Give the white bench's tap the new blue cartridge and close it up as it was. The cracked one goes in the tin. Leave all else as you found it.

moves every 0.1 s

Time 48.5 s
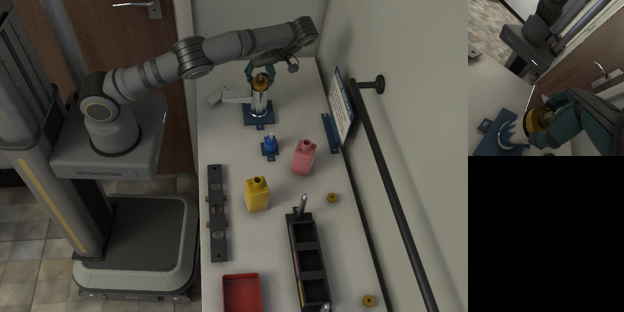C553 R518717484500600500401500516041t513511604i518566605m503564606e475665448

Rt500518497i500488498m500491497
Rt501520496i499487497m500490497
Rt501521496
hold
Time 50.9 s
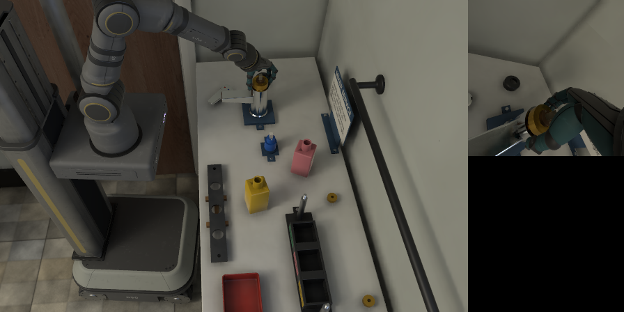C553 R518717483499600499585502553057t513504604i518574605m504574605e436628443

R501498501501538499500
R500498501500539499500
R501498500500542499500
R502498499500545499500
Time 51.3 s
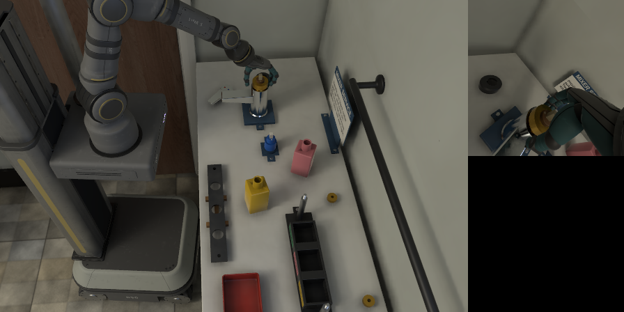C553 R518717484498600500599502511057t513504604i518574605m504574605e432628452

R503498499499552499500
R503498499499559499500
R502499499499564499500
R501499499499566499500
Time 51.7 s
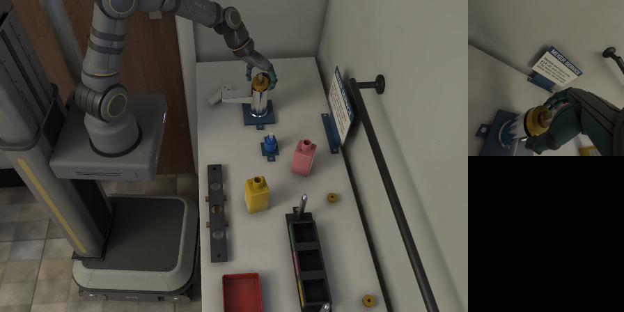C553 R519717483499600500586501449057t513504604i518574605m504574605e434632463

R500500500499567499500
R499500500500567500500
R499501500500567500500
R499501499500567500500
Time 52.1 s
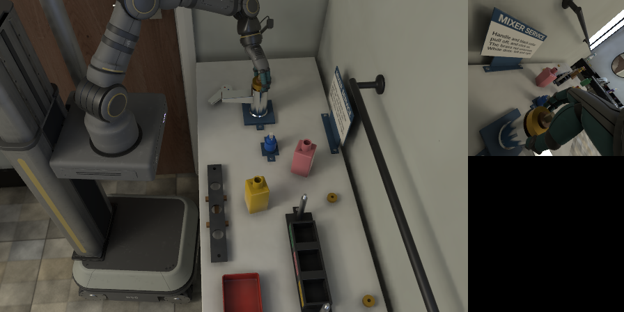C553 R519716483500600501525500403057t513504604i518574605m504574605e443643475

R499500500500566501500
R499500500500564501500
R499500500500556501500
R499500499500545501500
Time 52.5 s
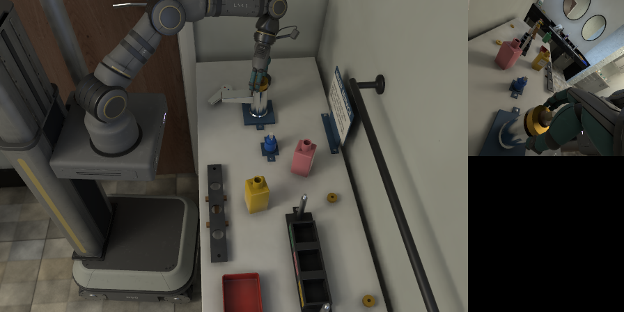C553 R518717484501600500453500412057t513504604i518574605m504574605e457658478

R500499498500528501500
hold
R500499499
hold
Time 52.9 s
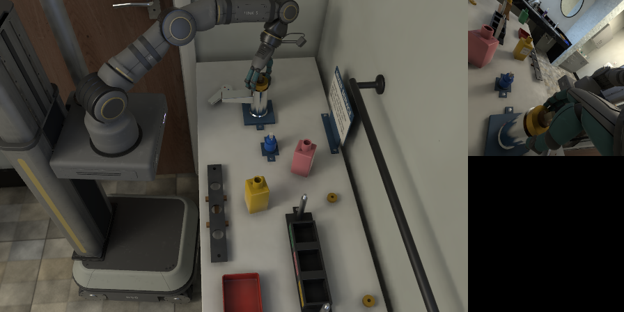C553 R518717484500600500433500426057t513504604i518574605m504574605e462663476

hold
Rt500503500i500497500m500497500
Rt500505500i500495500m500495500
Rt500505500i500495500m500495500
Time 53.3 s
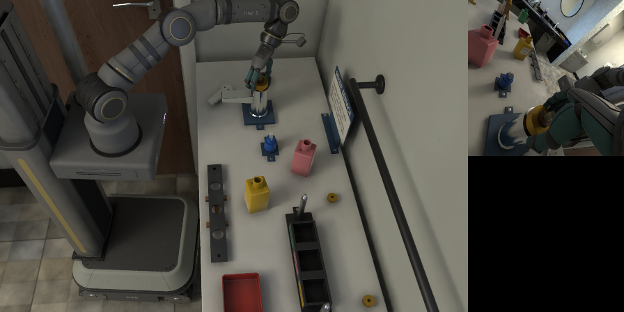C553 R518717484500600500433500426053t513506605i518572605m504572605e462663476

Rt500505500i500495500m500495500
Rt500504500i500495500m500495500
Rt500504500i500495500m500495500
Rt500499500i500501500m500495500
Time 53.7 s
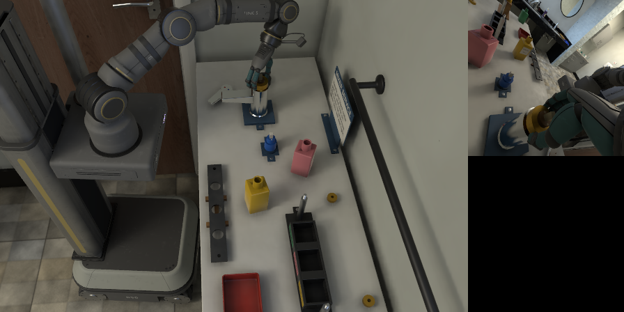C553 R518717483500600500433500426044t513510605i518567605m504566606e462662476

Rt500503500i500498500m500499500
Rt500512499i500492499m500497499
Rt501520497i500487498m500495498
R500499499500499500500t501521496i500486498m500493498
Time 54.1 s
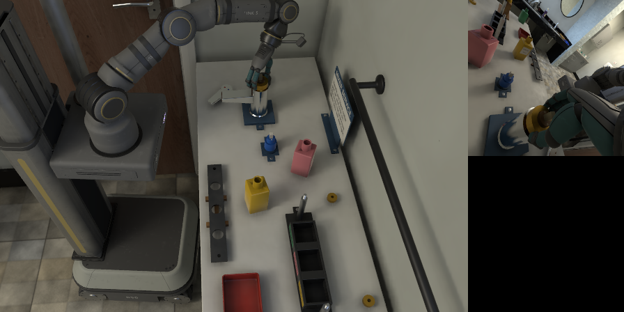C553 R518717483500600500433500426042t513511605i518567605m504566606e462662476

R500499499500489500500t501521496i499485498m500492498
R500499499500476500500
R500499499501459499500m500492498
R500499499501446499500
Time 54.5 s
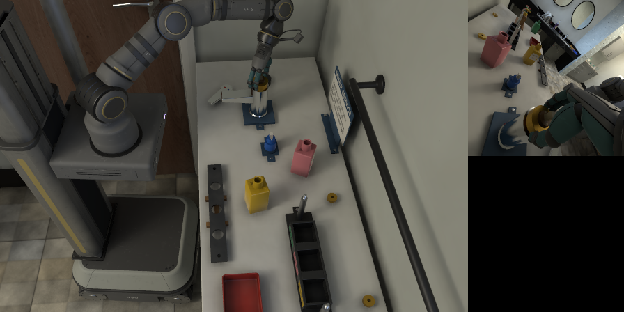C553 R518717483500600500451500413041t513512605i517567605m503565605e457658478

R500499499500438500500
R500499499499435500500
R500499500499434500500
R500499500500434500500
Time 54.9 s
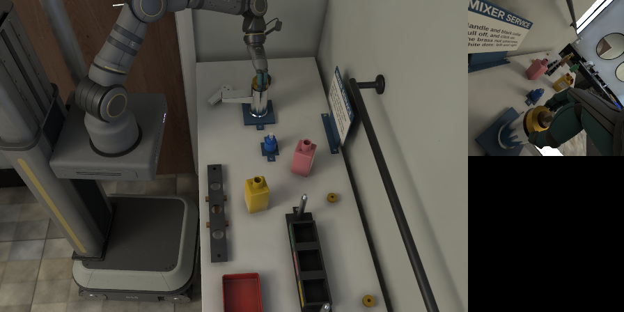C553 R518717483500600500522500402041t513512605i517566605m503565605e443644476

R500499500500434500500
R500499500500434500500
R500500500500433500500
R500500500501435500500
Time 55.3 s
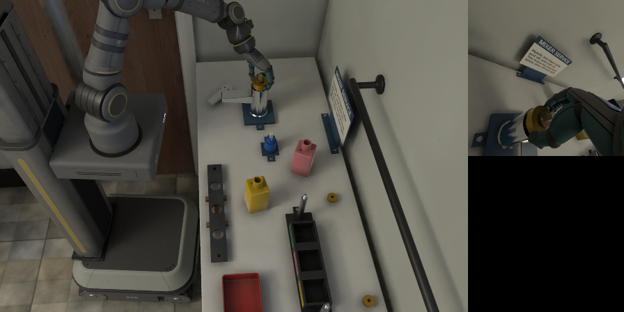C553 R518717483500600500584500445041t513512605i517566605m503565605e434632464

R499500500501440500500
R499500500501447500500
R499500501500452500500
R499500500500457500500
